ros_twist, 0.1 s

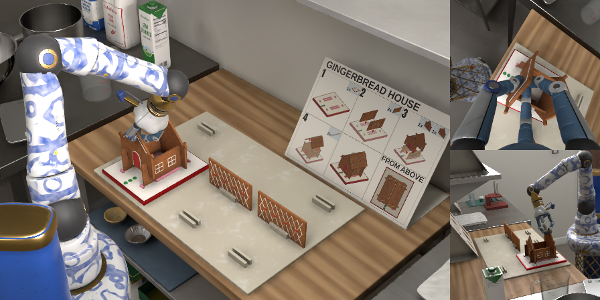R 424 -105 160, 33 46 -82, 75 -66 -7, 3, tips 0 -10 147, 7 7 144, -6 7 145. Base. Camera -1065 -438 1256, 79 6 -61, 6 -100 -2

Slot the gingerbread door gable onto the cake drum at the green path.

twist: {linear: {x: 0.000, y: 0.001, z: -0.023}, angular: {x: 0.00, y: 0.00, z: 0.00}}
gripper: {position: 0.000}
thumb: {thumb_x: 0.000, thumb_y: 0.000, thumb_z: 0.000}
index: {index_x: 0.000, index_y: 0.000, index_z: 0.000}
middle: {middle_x: 0.000, middle_y: 0.000, middle_z: 0.000}
cmd_vel: {linear: {x: 0.000, y: 0.000}, angular: {z: 0.00}}
